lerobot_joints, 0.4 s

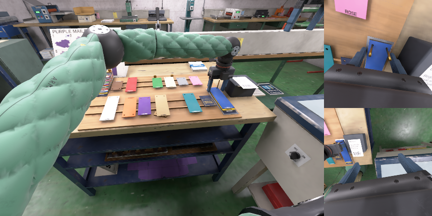R joints 0 113 14 92 114 -102 7, 598 -718 308, 0 0 -100, 0 -100 0, 110. L joints 103 -17 -98 71 105 -83 79, 643 -448 28, 0 0 -100, -12 -99 0, 67. Torso joints 472. Camera 142 -29 400, 74 -18 -65, -24 -97 -1
{"right_j1.pos": 0.4, "right_j2.pos": 113.0, "right_j3.pos": 14.2, "right_j4.pos": 91.7, "right_j5.pos": 113.7, "right_j6.pos": -102.5, "right_j7.pos": 7.2, "right_grip.pos": 100, "left_j1.pos": 103.1, "left_j2.pos": -16.5, "left_j3.pos": -97.7, "left_j4.pos": 71.4, "left_j5.pos": 105.3, "left_j6.pos": -83.1, "left_j7.pos": 79.0, "left_grip.pos": 61, "t1.pos": 471.6}

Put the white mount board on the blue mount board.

{"right_j1.pos": 0.5, "right_j2.pos": 113.0, "right_j3.pos": 14.2, "right_j4.pos": 91.8, "right_j5.pos": 113.7, "right_j6.pos": -102.5, "right_j7.pos": 7.3, "right_grip.pos": 100, "left_j1.pos": 103.7, "left_j2.pos": -16.3, "left_j3.pos": -96.9, "left_j4.pos": 71.4, "left_j5.pos": 105.7, "left_j6.pos": -83.8, "left_j7.pos": 79.0, "left_grip.pos": 66, "t1.pos": 471.6}
